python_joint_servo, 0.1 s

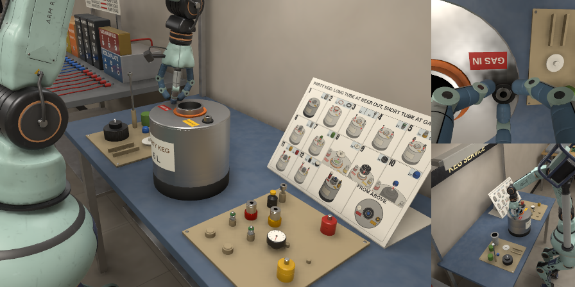R joints -14 5 112 5 59 -50, 357 118 223, -12 9 -99, 50 87 2, 24, tips 0 -19 147, 18 10 146, -17 11 146. Torso joints 222. Base. Camera -136 -755 556, 53 73 -43, 81 -59 1
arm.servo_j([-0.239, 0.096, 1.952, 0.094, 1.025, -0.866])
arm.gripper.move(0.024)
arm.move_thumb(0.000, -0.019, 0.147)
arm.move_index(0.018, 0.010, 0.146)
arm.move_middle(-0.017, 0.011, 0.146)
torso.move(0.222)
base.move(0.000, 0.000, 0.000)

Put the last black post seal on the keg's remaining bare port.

arm.servo_j([-0.246, 0.077, 1.980, 0.085, 0.984, -0.858])
arm.gripper.move(0.010)
arm.move_thumb(0.000, -0.015, 0.145)
arm.move_index(0.013, 0.008, 0.145)
arm.move_middle(-0.010, 0.007, 0.144)
